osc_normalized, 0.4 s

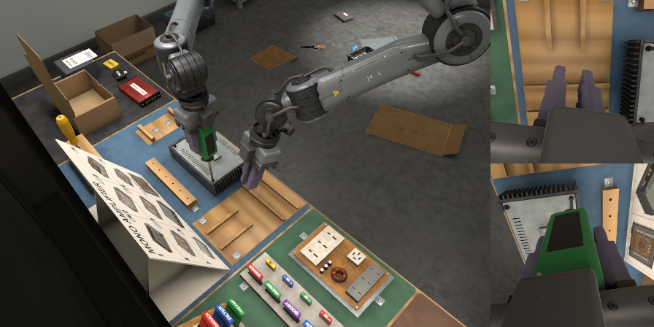R 308 75 198, 0 1 -100, 100 6 0, 46. L 277 209 133, 34 -7 -94, -20 -98 0, 17. Base. Camera 645 677 868, -40 -53 -75, -74 66 -7

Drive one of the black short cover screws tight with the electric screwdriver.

[0.004, 0.000, 0.038, -0.001, 0.004, 0.124, 0.22, 0.000, 0.000, 0.000, 0.000, 0.000, 0.000, 0.64, 0.000, 0.000, 0.000]
